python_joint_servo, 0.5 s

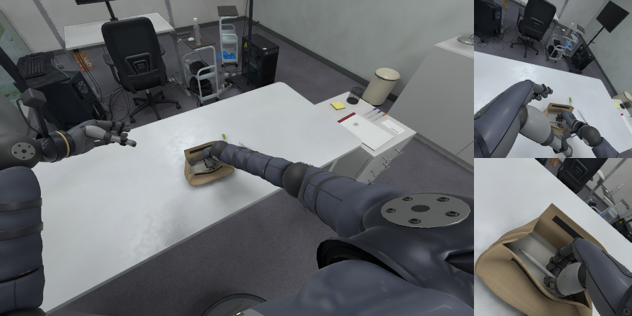R joints 42 20 -53 51 27 -41 35, 667 -206 16, -2 4 -100, 100 -3 -2, 7, tips 15 34 124, 21 58 125, 4 54 125, -13 54 121, -28 56 109. L joints 39 13 -19 95 52 -74 60, 615 21 365, -8 -87 -48, -97 -4 24, 96, tips 15 12 123, 21 -106 124, 4 -106 125, -13 -107 122, -28 -104 102. Torso joints 789. Camera 117 -38 747, 56 -32 -76, -49 -87 0
right.servo_j([0.732, 0.349, -0.918, 0.889, 0.472, -0.723, 0.611])
right.gripper.move(0.007)
right.move_thumb(0.015, 0.034, 0.124)
right.move_index(0.021, 0.058, 0.125)
right.move_middle(0.004, 0.054, 0.125)
right.move_ring(-0.013, 0.054, 0.121)
right.move_little(-0.028, 0.056, 0.109)
left.servo_j([0.679, 0.226, -0.329, 1.655, 0.904, -1.284, 1.054])
left.gripper.move(0.096)
left.move_thumb(0.015, 0.012, 0.123)
left.move_index(0.021, -0.106, 0.124)
left.move_middle(0.004, -0.106, 0.125)
left.move_ring(-0.013, -0.107, 0.122)
left.move_little(-0.028, -0.104, 0.102)
torso.move(0.789)

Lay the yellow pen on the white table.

right.servo_j([0.738, 0.343, -0.920, 0.880, 0.471, -0.729, 0.608])
right.gripper.move(0.000)
right.move_thumb(0.015, 0.044, 0.122)
right.move_index(0.021, 0.053, 0.124)
right.move_middle(0.004, 0.054, 0.124)
right.move_ring(-0.013, 0.050, 0.121)
right.move_little(-0.028, 0.052, 0.109)
left.servo_j([0.680, 0.225, -0.329, 1.652, 0.904, -1.284, 1.053])
